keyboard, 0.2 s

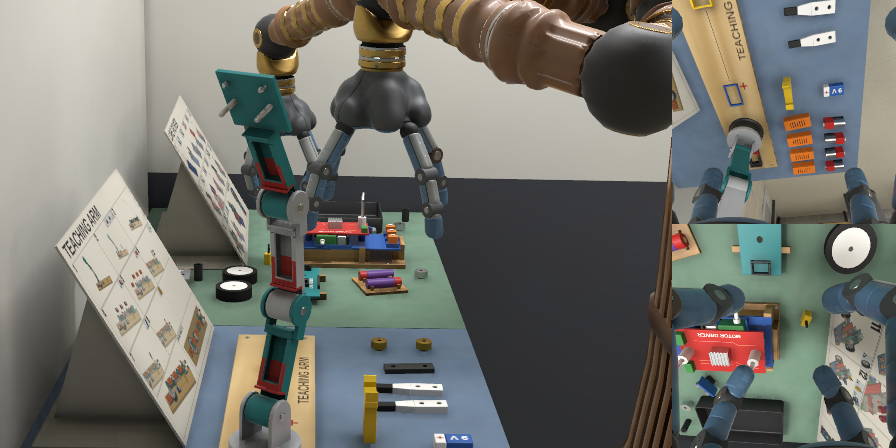R -85 492 2015, 6 100 1, -73 4 68, 92, tips 0 -56 179, 55 0 179, 0 55 178, -55 0 179. L 62 365 1417, 0 100 0, 79 0 61, 195, tips 0 110 179, 110 0 179, 0 -110 179, -110 0 179. Base. Camera 652, 1 27 96, 100 -2 0

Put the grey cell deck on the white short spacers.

R> a25 f7 s48 z4
